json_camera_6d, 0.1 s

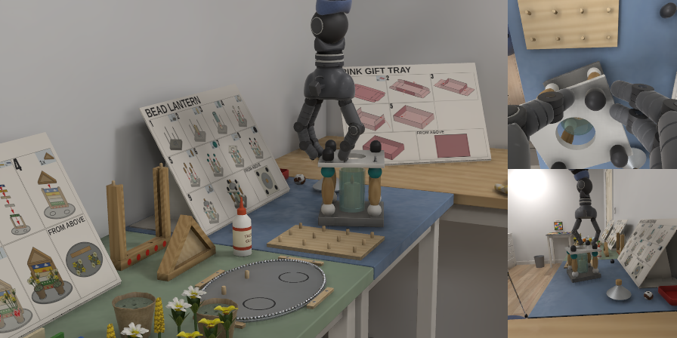R 161 -41 1801, 2 97 23, -84 -10 53, 42, tips 0 -33 177, 15 31 178, -15 32 178. Base. Camera 538, -2 -97 -23
{"arm": {"position": [0.161, -0.041, 1.801], "rotation": [-0.537, 0.201, -0.819, -0.844, -0.104, 0.527], "gripper": 0.042, "thumb": [0.000, -0.033, 0.177], "index": [0.015, 0.031, 0.178], "middle": [-0.015, 0.032, 0.178]}, "base": [0.000, 0.000, 0.000]}

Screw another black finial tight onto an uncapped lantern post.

{"arm": {"position": [0.161, -0.041, 1.801], "rotation": [-0.514, 0.203, -0.833, -0.857, -0.098, 0.505], "gripper": 0.043, "thumb": [0.000, -0.033, 0.177], "index": [0.015, 0.031, 0.178], "middle": [-0.015, 0.031, 0.178]}, "base": [0.000, 0.000, 0.000]}
